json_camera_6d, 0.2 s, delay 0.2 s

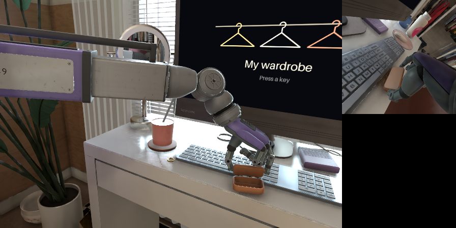R 191 133 535, -1 96 27, 95 9 -30, 40, tips 15 5 122, 16 88 119, 7 33 70, -7 29 64, -17 31 57. Camera 335, 2 -95 -30
{"arm": {"position": [0.191, 0.133, 0.535], "rotation": [0.311, -0.255, 0.916, 0.950, 0.091, -0.297], "gripper": 0.040, "thumb": [0.015, 0.005, 0.122], "index": [0.016, 0.088, 0.119], "middle": [0.007, 0.033, 0.070], "ring": [-0.007, 0.029, 0.064], "little": [-0.017, 0.031, 0.057]}}

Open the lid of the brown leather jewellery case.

{"arm": {"position": [0.195, 0.127, 0.545], "rotation": [0.286, 0.071, 0.956, 0.953, 0.079, -0.291], "gripper": 0.024, "thumb": [0.015, 0.017, 0.122], "index": [0.016, 0.076, 0.119], "middle": [0.007, 0.032, 0.070], "ring": [-0.008, 0.029, 0.064], "little": [-0.016, 0.031, 0.058]}}
